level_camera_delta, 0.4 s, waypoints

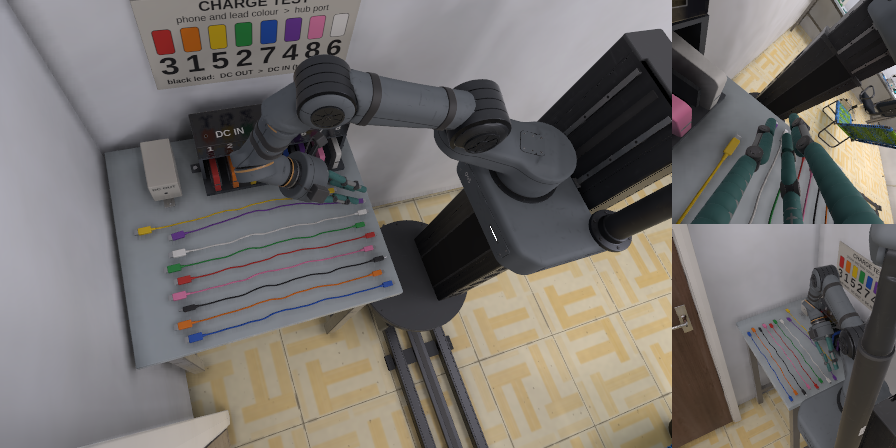R 203 905 470, 81 57 14, 56 -82 11, 25. Base. Camera 960, 16 91 39, 99 -17 0

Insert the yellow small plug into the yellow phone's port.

R429462498500492500500 B500500500
